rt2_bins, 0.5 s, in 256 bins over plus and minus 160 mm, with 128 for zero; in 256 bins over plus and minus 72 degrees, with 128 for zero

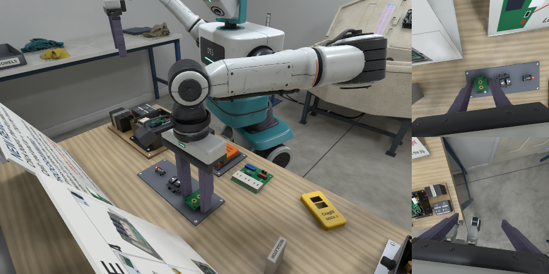R 440 -159 1103, 0 0 -100, 0 -100 0, 128. L 399 471 922, 0 0 -100, 37 -93 0, 50. Base. Camera 517 820 1319, -32 -77 -55, -92 40 -2

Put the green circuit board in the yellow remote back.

0 128 128 128 128 128 128 0 128 128 128 128 128 128 186 128 128 128
